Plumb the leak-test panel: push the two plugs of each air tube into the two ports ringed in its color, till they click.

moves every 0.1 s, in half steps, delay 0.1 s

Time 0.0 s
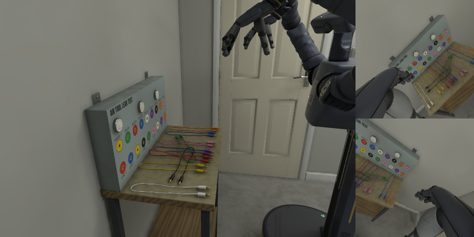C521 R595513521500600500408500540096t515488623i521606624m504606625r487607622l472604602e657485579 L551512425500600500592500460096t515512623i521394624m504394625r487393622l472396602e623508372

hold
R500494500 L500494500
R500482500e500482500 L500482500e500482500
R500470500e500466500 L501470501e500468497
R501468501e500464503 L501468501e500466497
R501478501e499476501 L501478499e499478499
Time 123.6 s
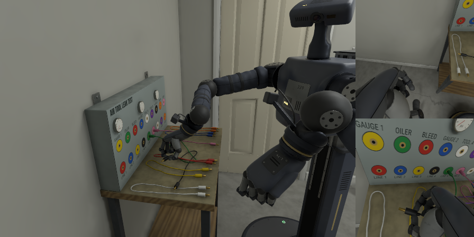C521 R484609437475592469438510578000t517535606i519556607m507543565r490541557l479540552e532560510 L542582353516589542590469531011t517472606i518435608m507457575r490460566l478461560e625571322

R487500574487566502500e502512516
R487510574487566504500e503516517
R481518574486566506500m500501499r500502499l500501499e504522516
R467522568489564506500e506520506
R448518561492558506500e503510489
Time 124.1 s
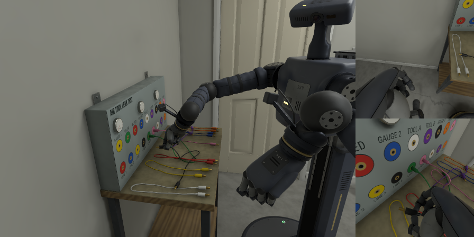C521 R478611458455587479496521598000t517535606i519557607m507545563r490542556l478542551e533565514 L542582353516589542590469532011t517472606i518435608m507457575r490460566l478461560e625571322

R447512543494542506500
R458504523496524504500
R475500509
R489498503500502503500
R499498501501500501500
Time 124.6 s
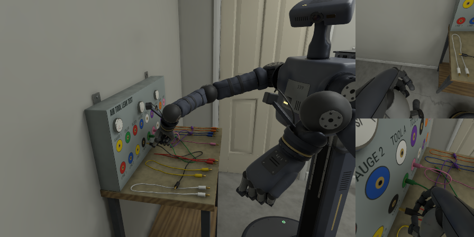C521 R467613466448585489522526594001t517535606i519557607m507545562r490543556l478542551e533565510 L542582353516589542590469532011t517472606i518435608m507457575r490460566l478461560e625570322

hold
R501500499
hold
R500500500500510497500
R499500501497522494500e501508465
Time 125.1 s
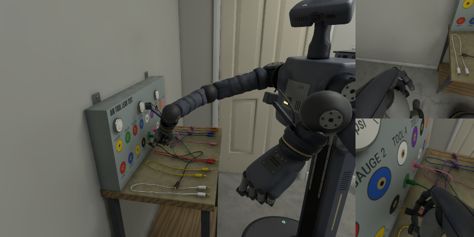C521 R467613466447584490522525594001t517535606i519557607m507545562r490543556l478542551e533565509 L542582353516589542590469532011t517472606i518435608m507457575r490460566l478461560e625570322

R497500500497520494500
R494502500
R492498503500502500500
R490500504
R492500503
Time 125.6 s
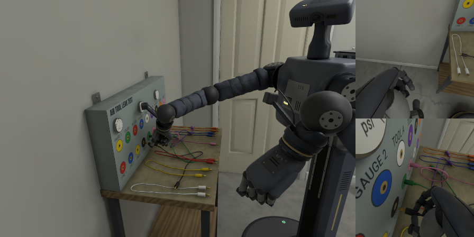C521 R465613467449586494534526591001t517535606i519557607m507545562r490543556l478542551e534566504 L542582353516589542590469532011t517472606i518435608m507457575r490460566l478461560e625571322

R492500503
R492498503
R492498503
R493500502
R493500502
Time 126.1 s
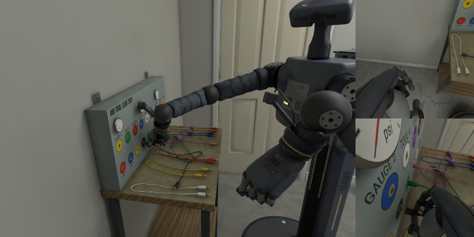C521 R463613467450586495534525591000t517535606i519557607m507545562r490543556l478542551e534565503 L542582353516589542590469532011t517472606i518435608m507457575r490460566l478461560e625571322

hold
hold
hold
R494498503t505525483i505476483
R494494503t505526482i505475482
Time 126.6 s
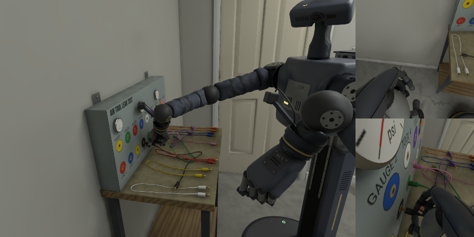C521 R463613467449586494534526591000t516536606i519557607m507545562r490543556l478542551e534565503 L542582353516589542590469532011t517472606i518435608m507457575r490460566l478461560e625571322

R494490503i506475481
R493490504501502501500t506526481
R490492502503510508500
R487494499507518515500e511520466
R484494499509516520500e515534462
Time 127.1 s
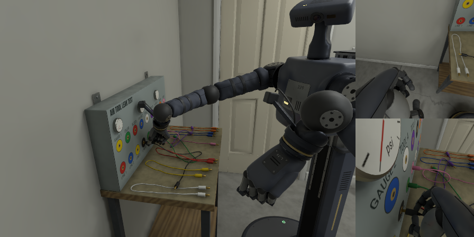C521 R462611468444583500538525589000t516536606i519557607m507545562r490543556l478542551e534566499 L542582353516589542590469532011t517472606i518435608m507457575r490460566l478461560e625571322

R482496499509510520500e514530469
R480494500e507510479
R476494502501500504500e503492480
R473494502500498500500e498480482
R473494502499498499500e497478486
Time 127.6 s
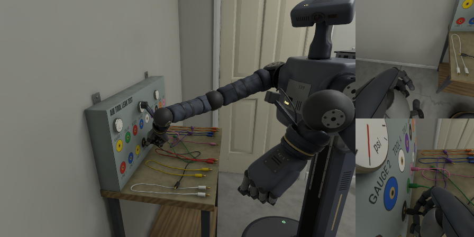C521 R460611467439579506541525588000t514539604i518560607m507545562r490543556l478542551e537570494 L543582353516589542590469532011t517472606i518435608m507457575r490460566l478461560e625570322

R472494506e494478489
R472496506e497480492
R470496507e497480492
Rt509522485i507470480e497480492
R473496507
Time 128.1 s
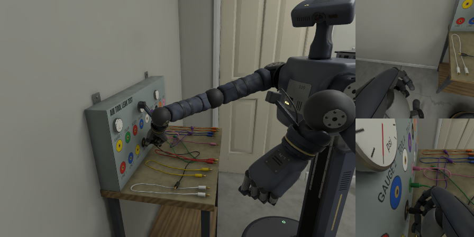C521 R459611467440580505541525588000t512540603i518561608m507545562r490543556l478542551e536567493 L543582353516589542590469532011t517472606i518435608m507457575r490460566l478461560e625571322

hold
hold
hold
R477496509
R480494512
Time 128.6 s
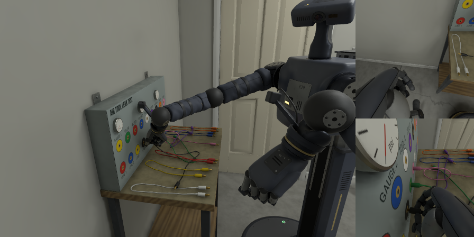C521 R459610467440580505541525588000t512541603i518562608m507545562r490543556l478542551e536567493 L543582352516589542590469532011t517472606i518435608m507457575r490460566l478461560e625570322

R478494512
R475494512
R475496512
R473498513
hold
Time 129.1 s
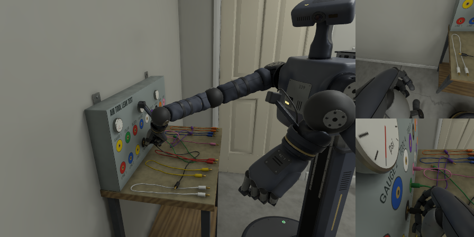C521 R459610467440580505541525588000t511541602i518562608m507545562r490543556l478542551e536567493 L543582352516589542590469532011t517472606i518435608m507457575r490460566l478461560e625570322

hold
R476496516
R478496517
R476496516
R473496516
hold
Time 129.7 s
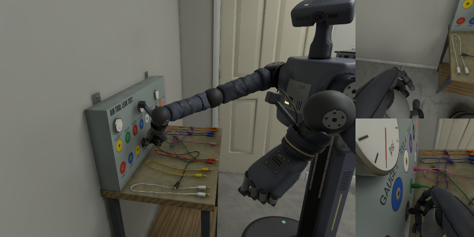C521 R459610468440580505540525588000t511540603i518561608m507545562r490543556l478542551e536567494 L543582352516589542590469532011t517472606i518435608m507457575r490460566l478461560e625570322

R473498516
hold
hold
R492498511500492500500t510519488i506472482m500499501r500500501l500500501
R506498508499486499500t508508497i503483491m500500502r500499502l501498504
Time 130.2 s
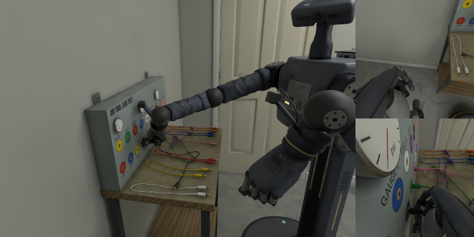C521 R459610468439579504538525589000t511540604i518561608m507545563r490543556l478542551e535568497 L543582352516589542590469531011t517472606i518435608m507457575r490460566l478461560e625570322

R509500508499486496500t506496501i501498498m500499508r500499505l501498506
R507498504499486496500t505491503i499505500m499500508r500498505l501498507
R507498501499482496500t506491503i498507500r500499505
R510500501497478494500t504492502i498506500m500499505l500499503
R507500501499484496500t501497500i499502500m500499504r500500502
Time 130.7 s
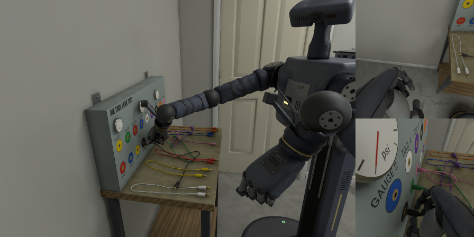C521 R461610468443582493524526593011t518528608i518565608m506544572r490541563l479539559e535571506 L542582352516589542590469531011t517472606i518435608m507457575r490460566l478461560e625570322

Rt499501499r500500502
R501500499i500499500r500500502
R501500499
Rt500504500i501496500r500499502
Rt500504500i501495500r500499501
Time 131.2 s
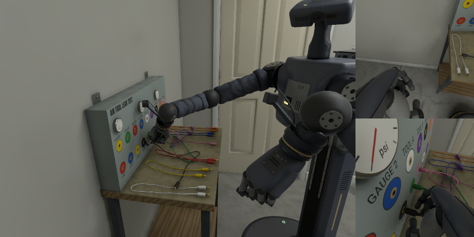C521 R462610468443582491522526594009t518530607i518565608m506543574r490541565l478539559e535571507 L542582352516589542590469531011t517472606i518435608m507457575r490460566l478461560e625570322

Ri500495500
Rt500502500i500495500
Rt500502500i500495500
Rt500499500i501495500
Rt501508495i502491495m500500499r500500499l501501499
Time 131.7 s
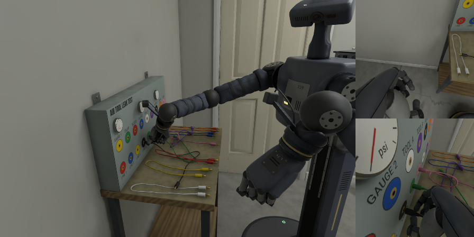C521 R462610468443582491522526594003t518533607i518558609m506543574r490540566l478539559e535571507 L542582353516589542590469532011t517472606i518435608m507457575r490460566l478461560e625570322

Rt502519488i504482487m500500497r500500497l501501498
Rt504527481i506477480l501500497
R494498500500506506500m500500497r500500497l500500497
R487498499502514510500t504527482i506475480m500500497r500500497
R482496499504516510500m500500497r500500497l500500498
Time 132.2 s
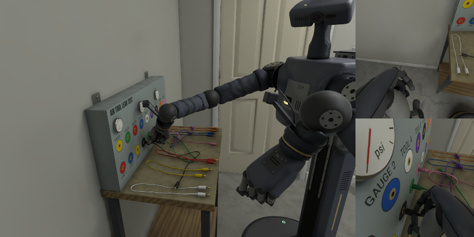C521 R461610468441580494526526593000t517535606i518558608m506544570r490540562l479539556e535571505 L542582353516589542590469532011t517472606i518435608m507457575r490460566l478461560e625570322

R477496500503516508500i506474479m500500497r500500497l501501498
R476496502501512504500i507473478m500500497r500500497l501501498
R475496503
R473496505499502501500m500500497r500501498l500500498
R473496505
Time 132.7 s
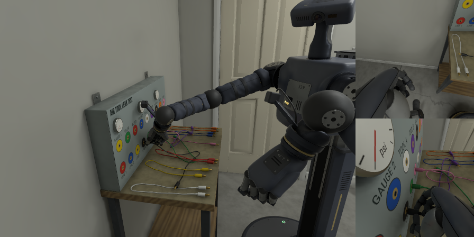C521 R460610468438579501534526591000t514538604i518560609m506544566r490540558l479540553e535569499 L543582353516589542590469532011t517472606i518435608m507457575r490460566l478461560e625570322

R473498505
R475498506m500501498r499501498l500501499
hold
hold
R477498509r500502499
R480500512
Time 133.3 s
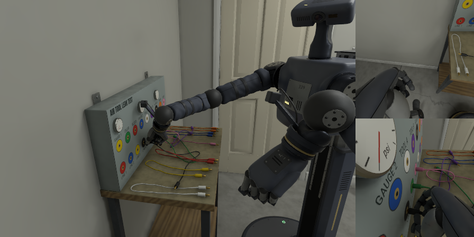C521 R459610467438579501534526590000t513539604i518561608m506545563r490542556l478541551e535569499 L543582352516589542590469532011t517472606i518435608m507457575r490460566l478461560e625570322

R478498512
R473498510
R473500510
R473500513
hold
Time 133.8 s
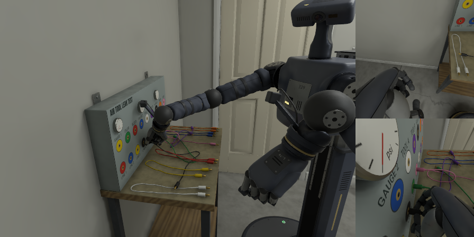C521 R458610468438578500534526590000t513539604i518561608m506545563r490543556l478541551e535569499 L543582352516589542590469532011t517472606i518435608m507457575r490460566l478461560e625570322

R483500509
hold
hold
hold
Re501502496
Re506514489
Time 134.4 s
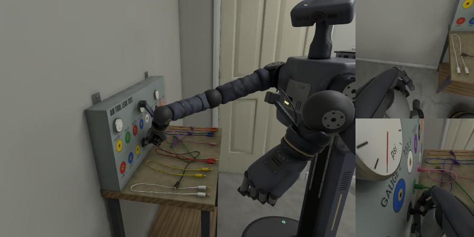C521 R458610468438578500534526591000t513539604i518561608m506545563r490543556l478541551e536570498 L543582352516589542590469531011t517472606i518435608m507457575r490460566l478461560e625571322

Re508520483
Re510518481
R483500509501500501500e511518480
Re510516479
Re510514479
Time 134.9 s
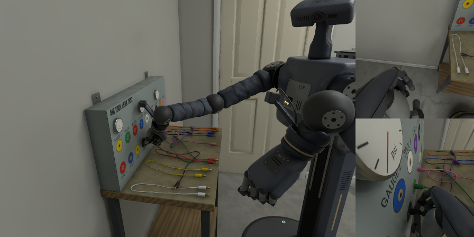C521 R458610468438578501534526591000t513539604i518561608m506545563r490543556l478541551e539576494 L543582352516589542590469532011t517472606i518435608m507457575r490460566l478461560e625571322

hold
hold
hold
R496504501500500500500
hold
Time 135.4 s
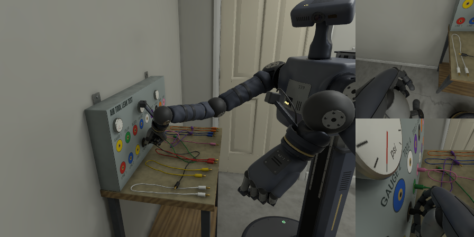C521 R458610468438578501534526591000t513539604i518561608m506545563r490543556l478541551e540578493 L543582352516589542590469531011t517472606i518435608m507457575r490460566l478461560e625571322

hold
hold
R499502501
hold
R497502500
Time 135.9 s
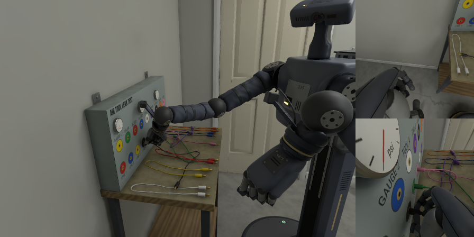C521 R458610468438578501533526591000t515539604i518561608m506545563r490543556l478541551e540579493 L542582353516589542590469531011t517472606i518435608m507457575r490460566l478461560e625571322

hold
R500500500
hold
hold
hold
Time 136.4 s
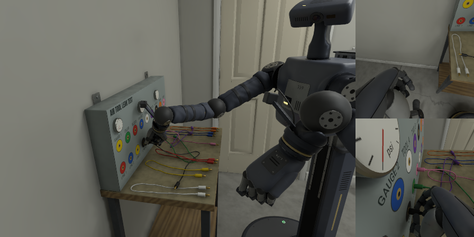C521 R458610468438578501533526591000t515539604i518561608m506545563r490543556l478542551e540579493 L542582353516589542590469532011t517472606i518435608m507457575r490460566l478461560e625571322

Ri507472480l500501500
Rt506518488i506475484m500500501r500499501l500500501
Rt504506497i502489493m500499506r500498504l500499503
Rt503493502i500502498m500499509r500499506l500499505
Rt503490503i500506499m500501507r500498508l501498507
Rt502489504i499507500m500500502
Rt500493501m500500502
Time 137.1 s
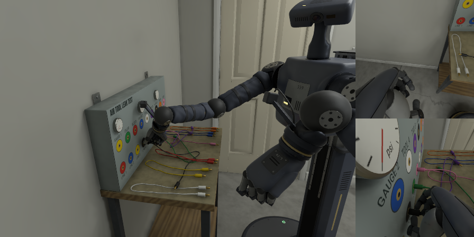C521 R458610468438578501533526591010t518529607i518565607m506544571r490540564l479539558e540579493 L542582353516589542590469532011t517472606i518435608m507457575r490460566l478461560e625571322

Rt500499499i500501500m500500503r500500503
Ri500499500m500500505
R493500504
R486498509
R494492509500492500500m500500503e495500523
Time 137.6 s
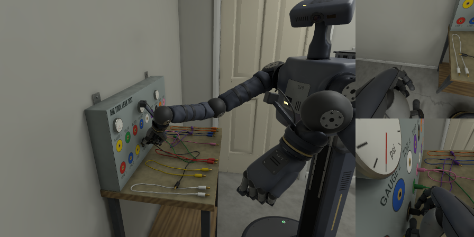C521 R457609468438578501534526591012t518528606i517566608m506544575r490540567l479539559e540578493 L542582352516589542590469532011t517472606i518435608m507457575r490460566l478461560e625571322

R511482506501480499500
R533472501503462497500m500500499e501528571
R549466492503446494500r500500499e505530583
R554474488506436494500e508528583
R549482484506432494500m500500499e511522578
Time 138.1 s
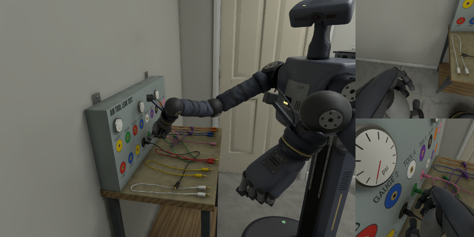C521 R466603467444580480497523597011t518528606i517566608m506544575r490540566l479539559e540584511 L542582353516589542590469531011t517472606i518435608m507457575r490460566l478461560e625571322

R542490480506432494500
R538494481506432497500
R537498480506432497500
R535500478507432498500e512500556
R532502478507432498500e511494555
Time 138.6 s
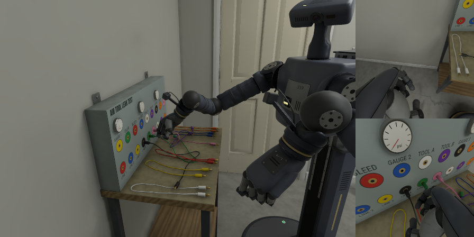C521 R478601460469584456439518577011t518528606i517566608m506544574r490540566l479539559e543587528 L542582353516589542590469531011t517472606i518435608m507457575r490460566l478461560e625571322

R532504478507434498500
R534504477506434500500
R534502477506432503500e513502535
R532502478506432503500
R531502477506432503500
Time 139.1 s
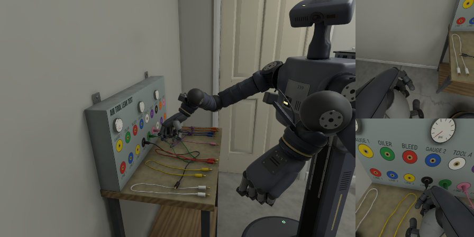C521 R488603454499587451404514526011t518528606i517566608m506544574r490540566l479539559e547586539 L542582353516589542590469531011t517472606i518435608m507457575r490460566l478461560e625571322

R531502477506432506500
R531502477506434506500
R532504476504434504500
R532504476503432506500
R534502477503432508500
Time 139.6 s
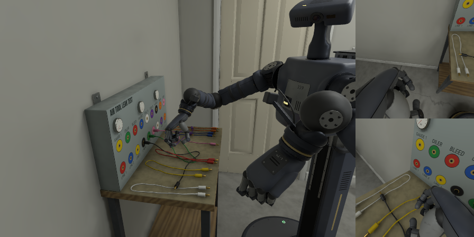C521 R498604447523590462407509464011t518528606i517566608m506544574r490540566l479539559e546584542 L542582353516589542590469532011t517472606i518435608m507457575r490460566l478461560e625571322

R534502477502432507500
R532506476502432507500
R532508476500432508500
R532514476499432507500
R529518478499434507500
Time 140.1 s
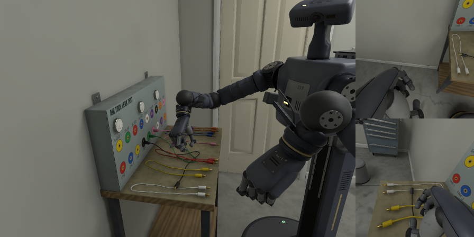C521 R508606441535592482447504415011t518528606i517566608m506544574r490540566l479539559e543583536 L542582353516589542590469532011t517472606i518435608m507457575r490460566l478461560e625571322

R527526481499434507500
R522536483496436507500
R515540487497446506500
R510540493499462504500
R504526499497478503500
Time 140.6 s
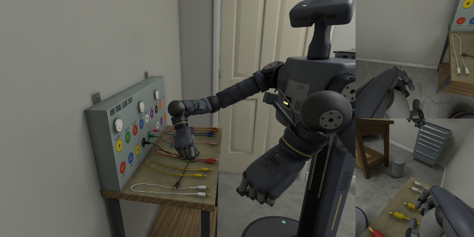C521 R513615438535594499496501400011t518528606i517566608m506544574r490540566l479539559e541584524 L542582352516589542590469532011t517472606i518435608m507457575r490460566l478461560e625571322

hold
hold
hold
R510502498
R521506495501500501500
